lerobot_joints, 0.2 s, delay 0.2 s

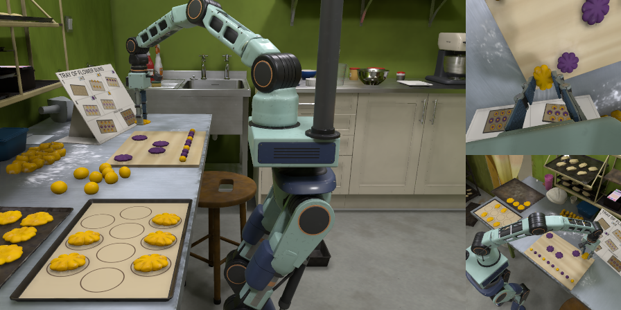R joints 50 57 15 59 -14 66 -30, 507 -445 79, 0 0 -100, 10 99 0, 41. Torso joints 380. Base. Camera 168 1157 419, -1 -96 -29, -100 1 1
{"j1.pos": 50.2, "j2.pos": 57.1, "j3.pos": 14.8, "j4.pos": 58.6, "j5.pos": -13.5, "j6.pos": 65.5, "j7.pos": -30.4, "grip.pos": 29, "t1.pos": 379.8, "forward.pos": 0.0, "left.pos": 0.0, "turn_left.pos": 0.0}

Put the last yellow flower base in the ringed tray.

{"j1.pos": 47.6, "j2.pos": 45.9, "j3.pos": 17.2, "j4.pos": 79.0, "j5.pos": -14.6, "j6.pos": 56.8, "j7.pos": -24.2, "grip.pos": 29, "t1.pos": 379.5, "forward.pos": -0.1, "left.pos": 0.2, "turn_left.pos": 0.0}
